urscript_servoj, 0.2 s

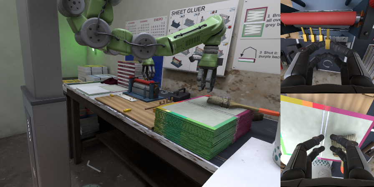R joints 28 -16 83 46 119 149 78, 449 -392 1037, 0 -1 -100, 98 22 0, 14, tips 18 -15 147, 18 15 147, -18 15 146, -18 -15 146. L joints 0 28 33 43 139 134 43, 620 163 986, -3 -15 -99, 0 99 -15, 7, tips 18 12 146, 18 -11 146, -18 -6 144, -18 5 144. Torso joints 807. Base. Camera -251 -766 1185, 63 74 -25, 77 -64 5
servoj([0.4908, -0.2718, 1.4427, 0.8075, 2.0694, 2.6053, 1.3605]) # right
rq_move(227) # right
set_thumb([0.018, -0.015, 0.147]) # right
set_index([0.018, 0.015, 0.147]) # right
set_middle([-0.018, 0.015, 0.146]) # right
set_ring([-0.018, -0.015, 0.146]) # right
servoj([-0.0011, 0.4861, 0.5771, 0.7563, 2.4275, 2.3422, 0.7435]) # left
rq_move(242) # left
set_thumb([0.018, 0.012, 0.146]) # left
set_index([0.018, -0.011, 0.146]) # left
set_middle([-0.018, -0.006, 0.144]) # left
set_ring([-0.018, 0.005, 0.144]) # left
set_torso([0.807])
set_base([0.000, 0.000, 0.0000])

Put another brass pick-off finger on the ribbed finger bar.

servoj([0.4913, -0.2710, 1.4425, 0.8064, 2.0692, 2.6057, 1.3597]) # right
rq_move(228) # right
set_thumb([0.018, -0.015, 0.146]) # right
set_middle([-0.018, 0.015, 0.147]) # right
set_ring([-0.018, -0.015, 0.147]) # right
servoj([-0.0010, 0.4925, 0.5088, 0.7717, 2.4820, 2.2523, 0.8022]) # left
rq_move(255) # left
set_thumb([0.018, -0.001, 0.141]) # left
set_index([0.018, 0.008, 0.137]) # left
set_middle([-0.018, 0.008, 0.137]) # left
set_ring([-0.018, -0.009, 0.138]) # left
set_base([0.000, 0.000, -0.0003])
